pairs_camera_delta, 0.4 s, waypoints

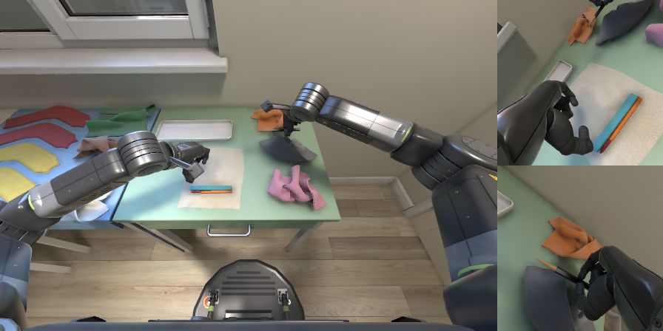R 136 -126 644, 0 57 82, 4 -82 57, 0, tips 17 35 106, 19 55 108, 6 45 64, -10 42 58, -22 41 52. L -154 16 554, -1 58 82, -37 76 -54, 24, tips 17 -20 106, 17 -75 108, 6 -43 74, -10 -40 66, -22 -39 60. Base. Head 0 48. Camera 1290, -1 -57 -82

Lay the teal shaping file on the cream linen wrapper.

R: position x=-6 y=+1 z=-5 rotation rx=+0.4 ry=+0.3 rz=-0.3 thumb thumb_x=+1 thumb_y=+3 thumb_z=-1 index index_x=+1 index_y=-4 index_z=-2 middle middle_x=+0 middle_y=+0 middle_z=+0 ring ring_x=+0 ring_y=+0 ring_z=+0 little little_x=+0 little_y=+0 little_z=+0 | L: position x=-6 y=+3 z=-3 rotation rx=+0.5 ry=+0.4 rz=-0.3 grip=+1 thumb thumb_x=+0 thumb_y=+0 thumb_z=+0 index index_x=+0 index_y=+1 index_z=+0 middle middle_x=+0 middle_y=+0 middle_z=+0 ring ring_x=+0 ring_y=+0 ring_z=+0 little little_x=+0 little_y=+0 little_z=+0 | base forward=-57 left=+79 turn_left=-0.1 | head pan=+0.1 tilt=+0.0
